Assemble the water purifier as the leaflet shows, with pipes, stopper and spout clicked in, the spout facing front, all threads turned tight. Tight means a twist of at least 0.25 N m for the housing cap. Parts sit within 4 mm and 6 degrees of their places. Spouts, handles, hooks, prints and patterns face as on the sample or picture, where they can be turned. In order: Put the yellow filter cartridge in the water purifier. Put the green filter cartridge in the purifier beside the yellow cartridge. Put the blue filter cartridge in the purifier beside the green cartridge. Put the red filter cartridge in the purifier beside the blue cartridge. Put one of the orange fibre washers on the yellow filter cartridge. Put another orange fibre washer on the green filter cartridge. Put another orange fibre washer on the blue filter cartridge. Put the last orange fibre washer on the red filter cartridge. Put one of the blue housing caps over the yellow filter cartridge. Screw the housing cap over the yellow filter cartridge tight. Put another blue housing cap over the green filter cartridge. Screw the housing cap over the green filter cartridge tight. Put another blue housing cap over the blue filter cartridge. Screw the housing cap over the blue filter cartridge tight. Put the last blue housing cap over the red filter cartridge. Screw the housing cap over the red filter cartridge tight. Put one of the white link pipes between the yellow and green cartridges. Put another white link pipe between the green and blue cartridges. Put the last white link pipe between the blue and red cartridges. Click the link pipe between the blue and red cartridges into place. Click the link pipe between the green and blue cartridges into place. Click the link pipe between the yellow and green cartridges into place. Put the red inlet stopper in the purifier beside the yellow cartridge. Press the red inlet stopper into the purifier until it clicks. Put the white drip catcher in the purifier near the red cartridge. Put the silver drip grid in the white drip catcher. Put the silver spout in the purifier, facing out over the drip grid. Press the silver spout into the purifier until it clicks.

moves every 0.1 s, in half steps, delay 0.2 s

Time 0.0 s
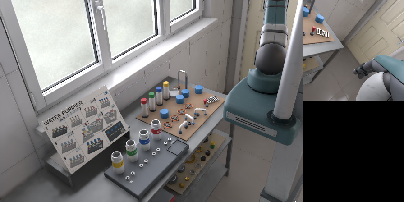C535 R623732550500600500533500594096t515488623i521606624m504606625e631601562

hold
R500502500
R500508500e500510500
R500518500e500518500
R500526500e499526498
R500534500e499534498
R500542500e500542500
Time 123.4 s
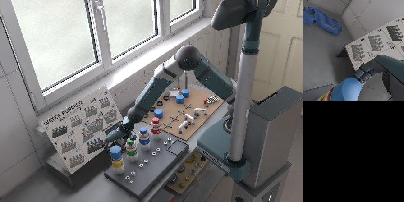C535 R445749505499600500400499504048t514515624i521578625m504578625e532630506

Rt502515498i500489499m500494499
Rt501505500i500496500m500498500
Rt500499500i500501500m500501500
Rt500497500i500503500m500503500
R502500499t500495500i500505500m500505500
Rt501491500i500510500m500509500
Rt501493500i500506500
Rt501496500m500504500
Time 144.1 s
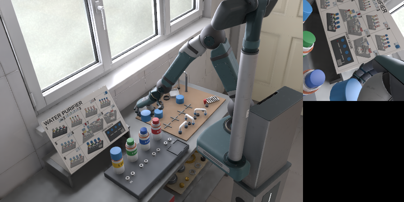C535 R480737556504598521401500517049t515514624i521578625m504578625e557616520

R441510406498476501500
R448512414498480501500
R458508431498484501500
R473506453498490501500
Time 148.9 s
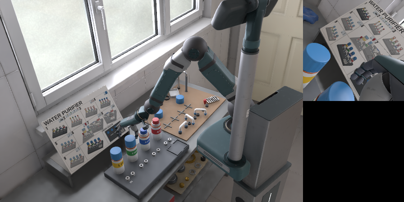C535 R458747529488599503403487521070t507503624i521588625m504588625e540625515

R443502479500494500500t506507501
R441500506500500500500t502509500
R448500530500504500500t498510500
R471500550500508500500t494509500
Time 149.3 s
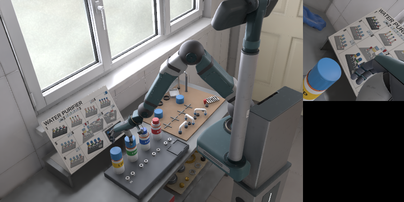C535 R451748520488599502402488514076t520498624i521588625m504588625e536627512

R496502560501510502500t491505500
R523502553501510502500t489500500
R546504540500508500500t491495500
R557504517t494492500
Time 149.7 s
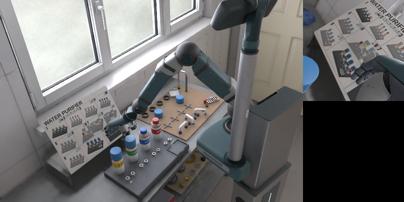C535 R444748530488599502403488520060t521513624i521588625m504588625e533630516

R560502491t497490500
R548502466500496500500t501490500
R528502447500490500500t504491500
R499502438500486500500t507495501
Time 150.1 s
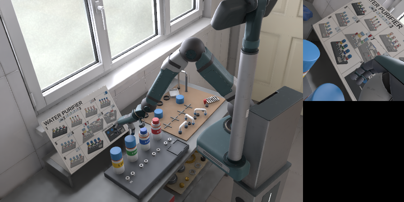C535 R456748534488599503404488524065t508508624i521588625m504588625e538626517

R477502442500488500500t509499501
R455502462500490500500t509504501
R440502482t506508501
R441500511500500500500t502510501
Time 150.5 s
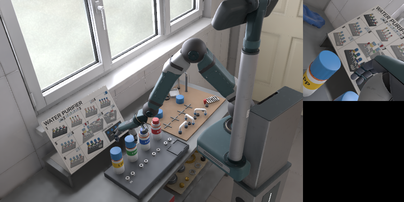C535 R455748521488599502402488515077t514496624i521588625m504588625e538625513

R452502534500506500500t497510501
R474502552500508500500t493508500
R499502558501510502500t491504500
R527502551501510502500t490500500
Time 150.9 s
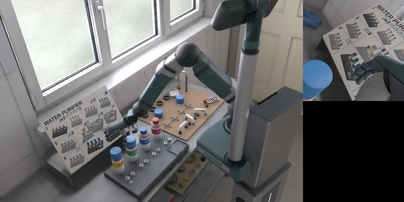C535 R444748525489599502402488517066t524507625i521588625m504588625e533630513

R547502537500508500500t491496500
R559502512t494493499
R557502486t498490499
R544502463500494500500t502490499
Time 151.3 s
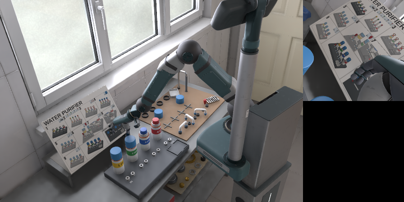C535 R449748535488599503404488524059t513514625i521588625m504588625e535629518

R525502446500490500500t505491500
R499502438500488500500t509494501
R472502442500488500500t512499501
R450502462500490500500t513503501
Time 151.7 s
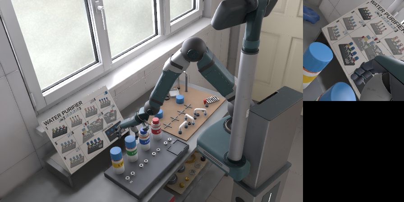C535 R458749527488599502403488520072t506501623i521588625m504588625e539625515

R438500487t509507501
R442500517500502500500t502508501
R454498538500506500500t498508501
R479500552500510500500t494506500
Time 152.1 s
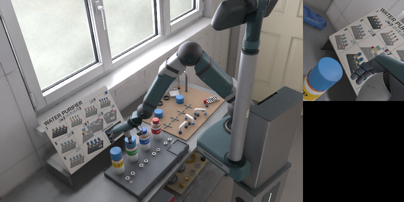C535 R448749521488599502402488514073t522500624i521588625m504588625e535628512

R503500561501512502500
R531502554501510502500t489498500
R551504533502506499500t487494500
R556508493509490491500t490490499
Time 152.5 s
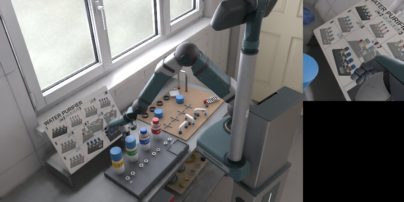C535 R445749533488599502403488522059t523514624i521588625m504588625e533631516

R552510460515472484500t495487499
R551512444517466481500t501487499
R551512444515466481500t509483501
R530506466511478490500t512491501
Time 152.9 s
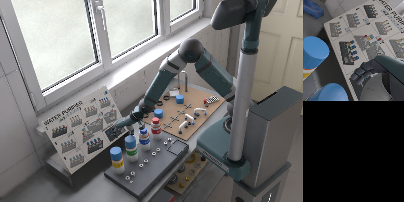C535 R456750531495599509401494511062t502511623i521588625m504588625e537627516

Rt506500501
R501502502t503505501
hold
Rt500506500i500495500m500495500
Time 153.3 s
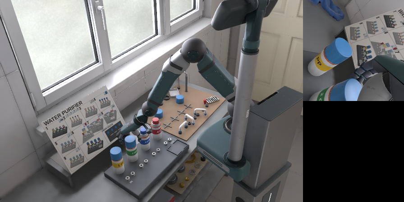C535 R461751525499599515400500497073t514500624i521588625m504588625e538625513

Rt500504500
Rt500504500i500495500m500495500
Rt500504500i500495500m500495500
Rt500504500i500495500m500495500
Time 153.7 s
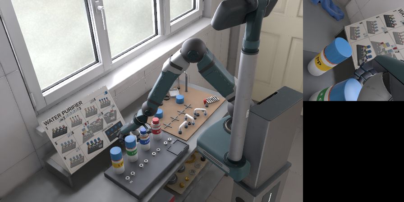C535 R461751525499599515400500498063t515506624i521584625m504585625e538625513

Rt500504500i500495500m500495500
Rt500504500i500495500m500495500
Rt500504500i499500500m500495500
Rt500506500i500496500m500498500
Rt501520497i500487498m501494498
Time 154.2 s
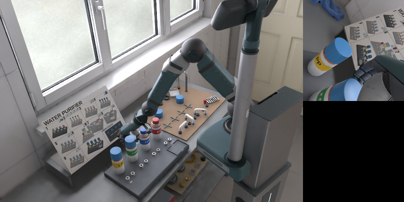C535 R461751525499599515400500498050t515512625i521578626m504577626e538625513

Rt503533492i499478495m501489496
Rt503536491i499476494m501488496
R500498500500502500500t503537489i499474493m500485496
R501498502496506500500
R499498503491512500500
R500498504485520501500t504537490
R501498506481528502500
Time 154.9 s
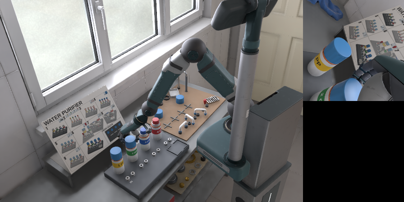C535 R461751525500599513400500501047t514514624i522577625m503577625e538625513

R502498508479530503500t508538490i498476494
R502498508479530503500
R503498510480530505500t514538490
R503498510481528507500
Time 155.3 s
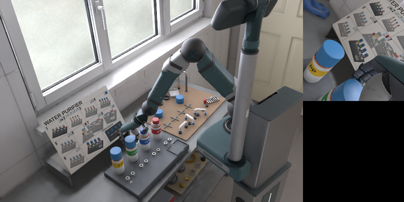C535 R461751525499600499402499520047t507514624i523575625m504577625e538625514

R503498510485524505500t517538489
R503498510488518503500t519538489
R503498510492512502500t521538489
hold
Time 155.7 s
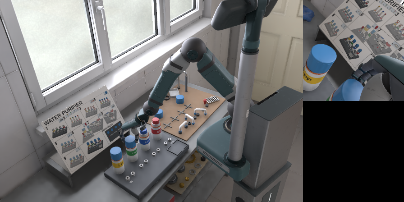C535 R461751525495599488407499537046t505514623i524574626m504577625e538625514

Rt523539489i496477493
hold
Rt518530494i497482495m499488497
Rt506511499i500494499m500496499
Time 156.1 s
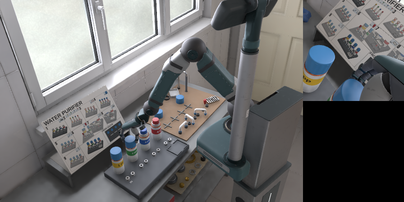C535 R461751525494599486408500539047t505514623i523575626m504577625e538625515

Rt491499499i502501500m501501500
Rt492497499i501503500m501503500
Rt493496499i500505500m500505500
R503500505t501489500i499514500m500514500
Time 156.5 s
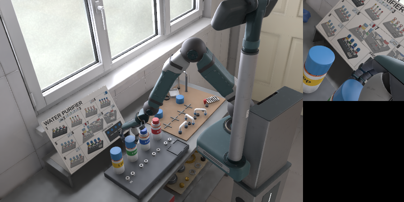C535 R461751525494599486408500540050t509512624i524576626m505579625e539625515

Rt507492500i498512499m500509500
Rt508496501i498506500m500503500
R500498500t506501501
R500492500
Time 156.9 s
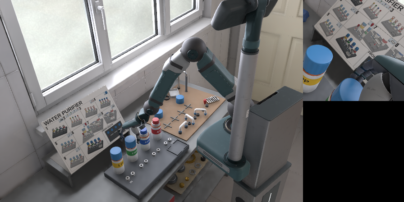C535 R461751526494599485409500541071t510503624i522589625m505590625e539625515

R503484501500500500500t502502500
R509476509500502500500
R517470521500504500500
R529474537500510500500
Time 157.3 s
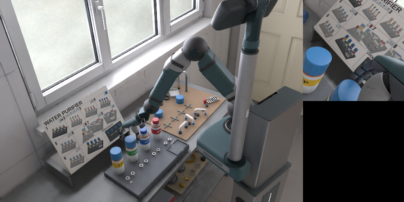C535 R462749526494599486409500541068t515505624i521588626m505588625e540624515

R539480554500514500500
R551488569500518500500
R561496580500522500500
R563500585500524500500
